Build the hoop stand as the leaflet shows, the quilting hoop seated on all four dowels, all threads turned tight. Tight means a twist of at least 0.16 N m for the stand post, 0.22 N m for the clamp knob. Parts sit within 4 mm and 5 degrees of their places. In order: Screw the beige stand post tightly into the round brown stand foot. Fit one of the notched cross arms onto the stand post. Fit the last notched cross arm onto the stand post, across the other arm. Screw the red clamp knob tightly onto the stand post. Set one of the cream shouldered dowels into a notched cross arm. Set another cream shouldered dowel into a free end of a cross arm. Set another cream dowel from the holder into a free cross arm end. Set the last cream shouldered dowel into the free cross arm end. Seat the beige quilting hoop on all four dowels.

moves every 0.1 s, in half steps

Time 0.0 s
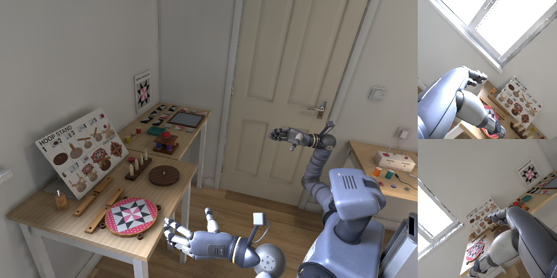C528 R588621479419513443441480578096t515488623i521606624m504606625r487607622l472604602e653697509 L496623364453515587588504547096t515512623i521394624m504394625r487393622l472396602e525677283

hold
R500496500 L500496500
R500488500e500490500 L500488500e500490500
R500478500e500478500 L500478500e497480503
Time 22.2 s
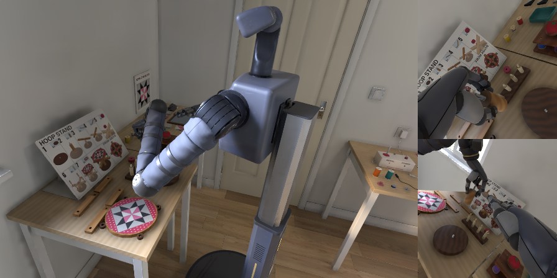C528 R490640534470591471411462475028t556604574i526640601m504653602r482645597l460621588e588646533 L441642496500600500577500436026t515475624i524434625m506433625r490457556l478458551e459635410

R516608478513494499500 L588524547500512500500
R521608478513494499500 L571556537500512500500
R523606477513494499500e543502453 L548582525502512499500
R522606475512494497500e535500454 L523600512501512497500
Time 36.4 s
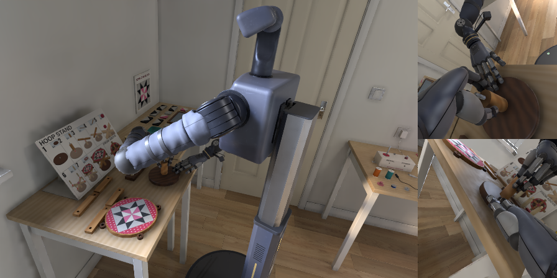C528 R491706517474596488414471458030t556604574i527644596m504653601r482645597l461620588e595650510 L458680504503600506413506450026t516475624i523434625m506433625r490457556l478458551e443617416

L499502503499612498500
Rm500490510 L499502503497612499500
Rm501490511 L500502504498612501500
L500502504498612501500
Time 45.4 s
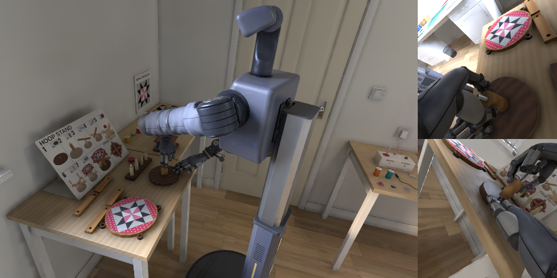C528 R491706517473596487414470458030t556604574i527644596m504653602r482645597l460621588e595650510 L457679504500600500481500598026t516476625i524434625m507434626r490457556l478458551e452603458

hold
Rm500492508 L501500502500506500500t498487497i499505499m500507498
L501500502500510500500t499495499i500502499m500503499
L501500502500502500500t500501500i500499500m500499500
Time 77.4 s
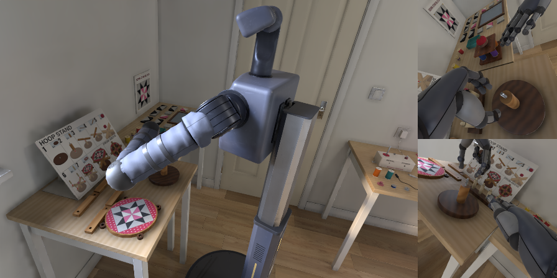C528 R494679540478594473405473487030t556604574i527644597m505653603r483645597l460621587e596648521 L452664501506600504516503401043t519483624i524424626m505425625r490459559l478460553e444616395

R472430567476528491500 L433460455512472477500t497502500m501496500l501501505e494462437
R472430567476526491500 L433464455511472476500t498501500r500500502
R472432567476526491500i501502498 L433464455512472477500r500500502l500501504
R473432568476528491500 L431464456512472477500t499500500r500500502l500500502
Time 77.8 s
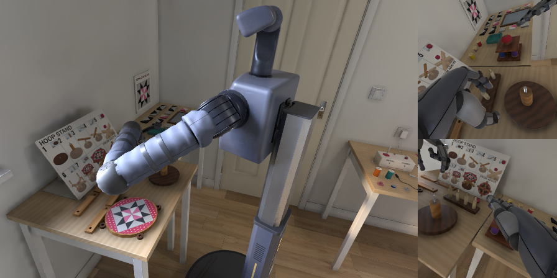C528 R487662555477589459403481513030t556604574i527644596m505653602r483645597l460621587e587647531 L436655491522596517539507408049t516485624i524421626m506422625r490459563l479461558e444609382

R473432568477528493500i500502497 L433466455512472477500r500500502l500500502
R474432566477526493500i500500499 L433466455512472477500r500500502
R474432566476526491500i500499501 L433464455512472477500
R472432567476528491500l500500499e446478545 L433464455512472477500
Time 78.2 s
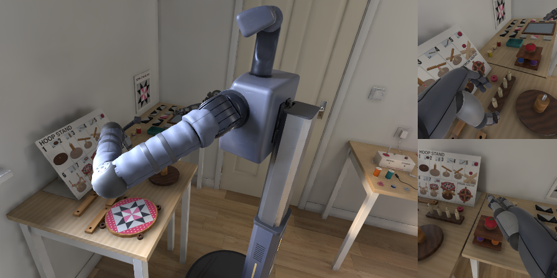C528 R482647569474582449407491535030t556604574i527644596m505653602r483645597l460621587e577643542 L422647482533589531558507419048t515485624i524421625m506422625r490459566l479461560e446603372

R474436561477526493500e448478540 L434466454512472477500
R477444553482522493500i500499501l500500499 L434466454512472477500
R486460539487516495500l499503496 L438466457510474478500
R495482518 L442468462511476480500
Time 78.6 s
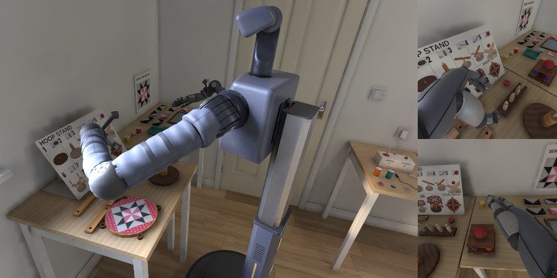C528 R477637579469576443412501548030t556604574i527643597m505653602r483645597l461620589e567638550 L408639473540580546574502433048t515485624i524421626m506422625r490459566l479461560e447598366

R500496504 L459478472509482485500
L480490485
hold
hold
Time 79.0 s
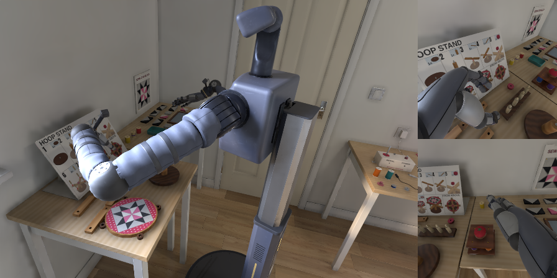C528 R477637579469577443412500548030t556604574i527643597m505653602r483645597l460620588e567638550 L404637470540576550578500437048t515485624i524421626m506422625r490459566l479461560e448597364

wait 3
L502500499
hold
L502500499
hold
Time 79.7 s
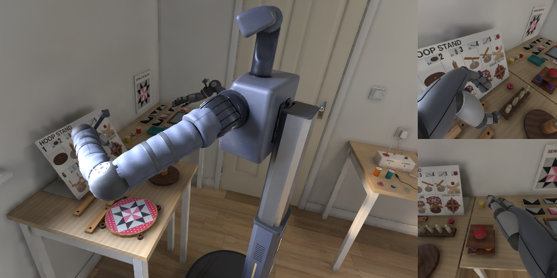C528 R477637579469577443412500548030t556604574i527643597m505653602r483645597l460620588e567638550 L405637470540577550578500437048t515485624i524421625m506422625r490459566l479461560e448597364

hold
B500500501
B500500509
B500500525
R497500499 L499500498500498500500 B499500544
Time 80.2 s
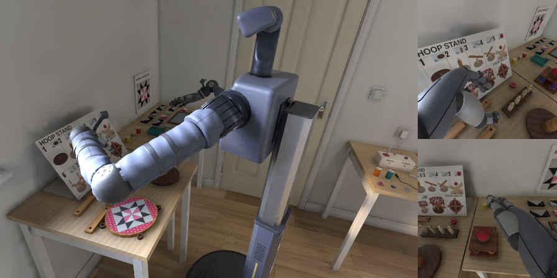C528 R472637576472576442410500544030t556604574i527643597m505653602r483645597l460620588e564638550 L404637464538577552580500441048t515485624i524421626m506422625r490459566l479461560e451597361

R496498495 L498500494 B498500558
B498500566
R500498496 L502500495 B499500568
B499500563
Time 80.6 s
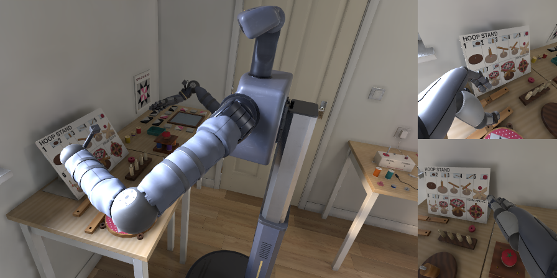C528 R449637556484577438403500526030t556604574i527643597m505653602r483645597l460620588e545638549 L404637433527576558591500458048t515485624i524421626m506422625r490459566l479461560e469597342

B498500553
L500498504 B498500539
B499500522
R503500503
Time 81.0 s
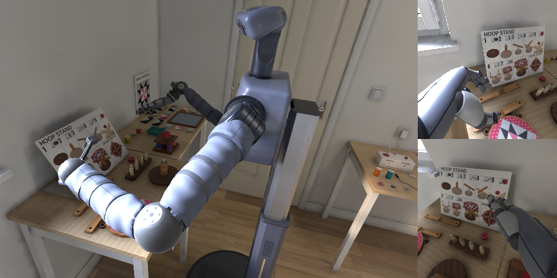C528 R439637544490577437401500516030t556604574i527643597m505653602r483645597l460620588e533638547 L406637418521576561594500467048t515485624i524421626m506422625r490459566l479461560e483597332

R502500506 L498500505
hold
hold
hold
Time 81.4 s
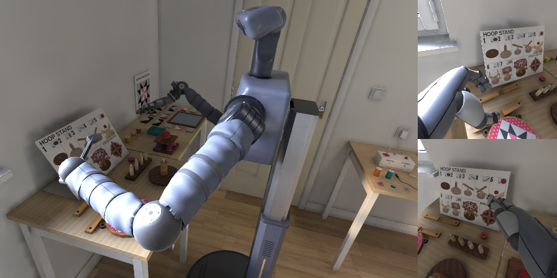C528 R439637546490577437401500517030t556604574i527643597m505653602r483645597l460620588e533638547 L406637419521577561594500467048t515485624i524421626m506422625r490459566l479461560e482597332

hold
R499500498
hold
hold
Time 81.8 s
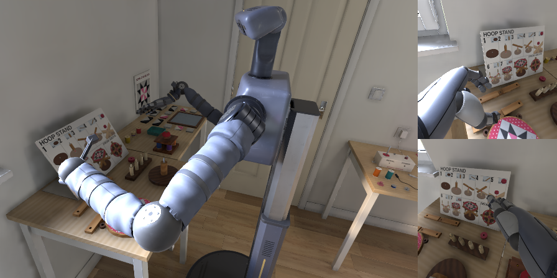C528 R439637546490577437401500517030t556604574i527643597m505653602r483645597l460620588e533638547 L406637419521577561594500467048t515485624i524421626m506422625r490459566l479461560e482597332

hold
L489520516492498501500t500496500i500504500m500504500
L479542533483496505500t500495500i500505500m500505500
L470560552475494507500t500499500i500501500m501500500
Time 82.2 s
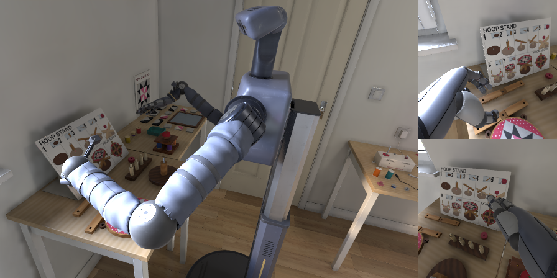C528 R439637545489577437401500517030t556604574i527643597m505653602r483645597l460620588e533638547 L403643423518582555595500468041t515482624i524425626m506425625r490459566l479461560e479599336

L463568560471492508500t500492499i500504499m500503499r500500499l500500499
L463572564469492509500t500498500i500502500m500501500r500500501l501500500
L464574562469492509500t500492499i499505500m500504500r500500499l500500499
L464574562469492509500t500502501i500500501m500500501r500500501l500500501
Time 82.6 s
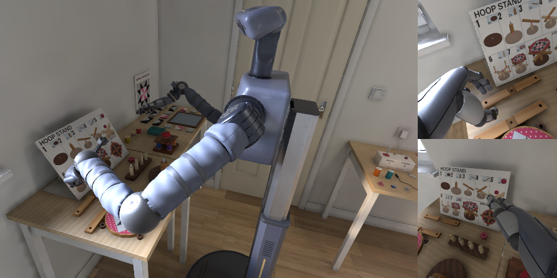C528 R439637546490577437401500517030t556604574i527643597m505653602r483645597l460620588e533638547 L395659436511593536596499474033t515476624i523429625m506427625r490459565l479461559e469607350

L462574562467492510500t500502500i500499500
L462576562467492510500
L464576562469492509500
L469568555473494508500l500500499
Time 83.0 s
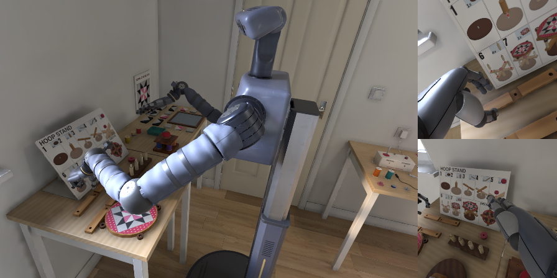C528 R439637546490577437401500517030t556604574i527643597m505653602r483645597l460620588e533638547 L387675448504599515598499479038t515479624i524427625m506427625r490459566l479461560e462615372

L475552543477496508500
L486528523486496504500
hold
L501502497
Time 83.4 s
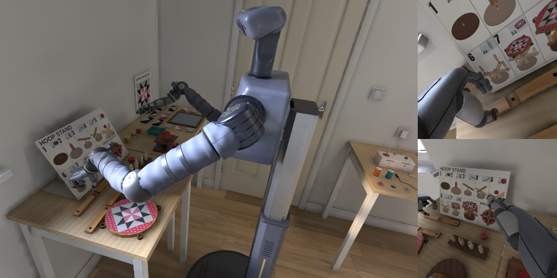C528 R439637546490577437401500517030t556604574i527643597m505653602r483645597l460620588e533638547 L384680452502600507598500481038t515479624i524427625m506427625r490459566l478461559e460617384

hold
hold
hold
L498524501
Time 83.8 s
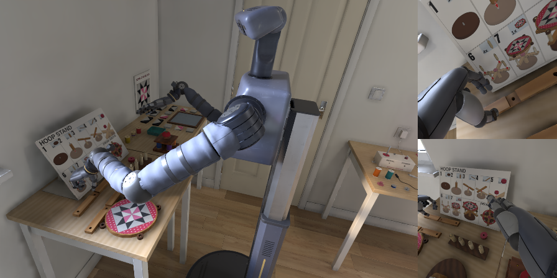C528 R439637546490577437401500517030t556604574i527643597m505653602r483645597l460620588e533638547 L384681452502600507598500481038t515480624i524427625m506427625r490459566l478461559e460617384

L497548499
L500560500e506514524
L500558500e506512524
L500546500e505510522
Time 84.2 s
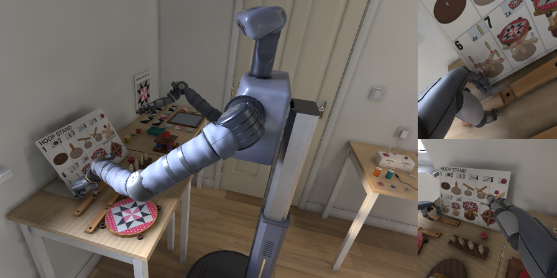C528 R439637545490577437401500517030t556604574i527643597m505653602r483645597l460620588e533638547 L384693452502600507598499481038t515480624i524427625m506427625r490459566l478461559e461620388

L500534500
L500516500
hold
hold
hold
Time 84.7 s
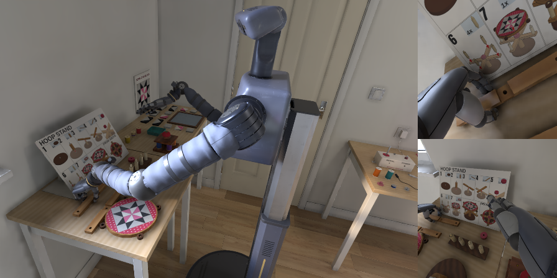C528 R439637546490577437401500517030t556604574i527643597m505653602r483645597l460620588e534638547 L384696452502600507598500481038t515480624i524427625m506427625r490459566l478461559e462621391

hold
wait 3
Lt500496500i500505500m500505500
hold
Lt500496500i500505500m500506500
